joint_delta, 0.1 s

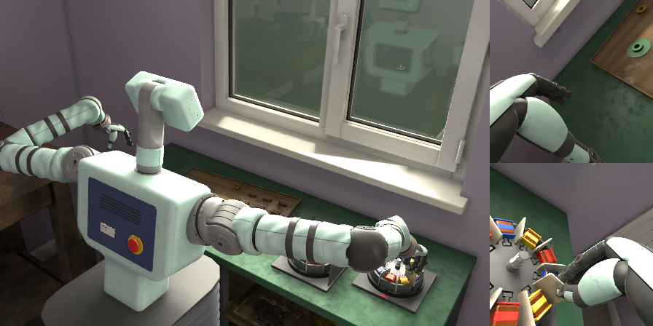R joints 25 101 -39 100 64 -46 86, 485 -565 851, 8 -3 -100, 83 -56 8, 0, tips 13 33 104, 19 44 105, 6 45 105. L joints -33 75 55 128 104 -82 43, 357 457 970, 0 0 -100, -100 0 0, 81, tips 13 10 103, 18 -89 104, 3 -90 105. Torso joints 191. Base. Camera -662 -787 1782, 72 50 -49, 58 -82 1

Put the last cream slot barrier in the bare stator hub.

R500490499495491499501500t503513495i498491496m499495498 B500500500
